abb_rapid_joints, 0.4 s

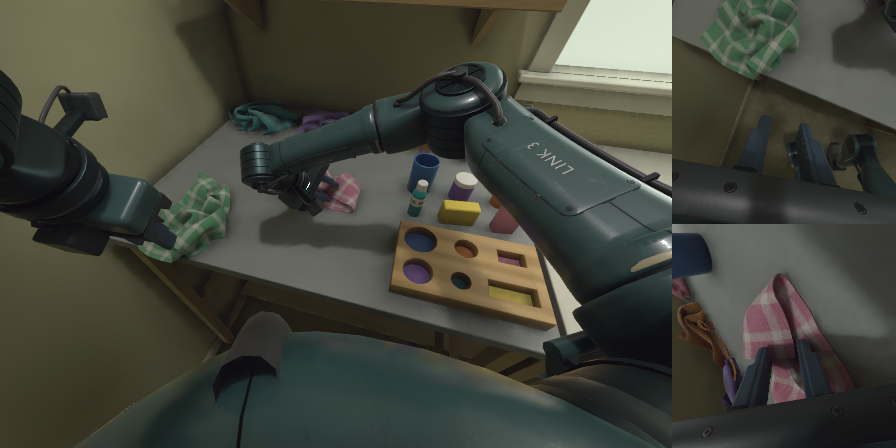R joints 93 4 -115 76 -115 99 -137, 554 -113 829, 37 -63 -68, -36 58 -73, 28. L joints 100 51 -79 136 88 -97 64, 362 162 969, 34 0 -94, -33 -94 -12, 28. Torso joints 302. Base. Head -14 48. Camera 105 -19 1228, 64 -16 -75, -24 -97 0
T_ROB_R: MoveAbsJ [93.4,4.1,-115.3,75.9,-115.0,98.6,-137.4], vmax, fine, tool0;
T_ROB_R: g_MoveTo 27.8;
T_ROB_L: MoveAbsJ [99.7,50.7,-79.1,136.0,87.7,-96.7,64.1], vmax, fine, tool0;
T_ROB_L: g_MoveTo 27.7;
Set_torso [302.2];
Set_base [0.0,0.0,0.0];
Set_head [-13.8,48.5];

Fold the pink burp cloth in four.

T_ROB_R: MoveAbsJ [93.7,5.4,-115.7,76.2,-115.3,97.8,-138.1], vmax, fine, tool0;
Set_base [-0.2,-0.2,0.0];
